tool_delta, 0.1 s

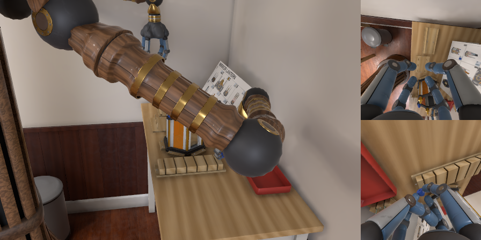R 181 617 982, -23 91 34, -60 -41 69, 0, tips 0 34 121, 19 -1 180, 0 27 180, -18 -2 181. L -112 393 1470, 1 100 0, 49 0 87, 39, tips 0 29 179, 29 0 179, 0 -29 179, -29 0 178. Camera 694, 1 44 90, 100 -3 0

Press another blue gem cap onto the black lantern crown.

R527490494483499503500t500500500i498501499m500500500r502500499 L500500500500500500499t500500500i500500500m499500500r499500500
